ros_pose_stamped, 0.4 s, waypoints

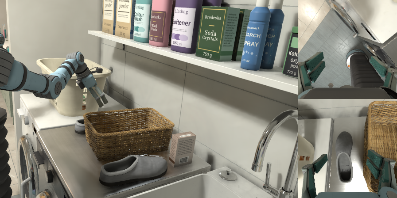R 634 -266 167, 40 -33 -85, -71 -70 -6, 106. L 552 213 177, 0 0 -100, 0 -100 0, 120. Camera -548 -740 580, 94 18 -30, 21 -97 8
right_pose: {position: {x: 0.6340, y: -0.2657, z: 0.1666}, orientation: {x: 0.886, y: -0.377, z: 0.260, w: 0.075}}
right_gripper: {position: 0.1056}
left_pose: {position: {x: 0.5520, y: 0.2127, z: 0.1773}, orientation: {x: -1.000, y: 0.000, z: 0.000, w: 0.000}}
left_gripper: {position: 0.1200}

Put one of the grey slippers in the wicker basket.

right_pose: {position: {x: 0.6333, y: -0.2441, z: 0.1415}, orientation: {x: 0.888, y: -0.379, z: 0.252, w: 0.068}}
left_pose: {position: {x: 0.5520, y: 0.2119, z: 0.1781}, orientation: {x: -1.000, y: 0.000, z: 0.000, w: 0.000}}
